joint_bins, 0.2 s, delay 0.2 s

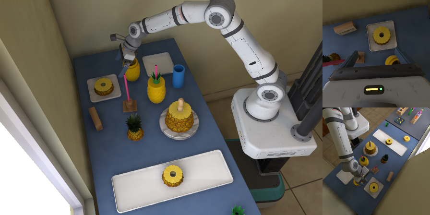R joints 25 38 86 29 36 126, 715 -234 175, 48 9 -87, 15 -99 -2, 110. Torso joints 479. Camera 583 747 1162, -4 -59 -81, -100 7 0

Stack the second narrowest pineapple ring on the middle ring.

123 148 112 110 116 161 255 128
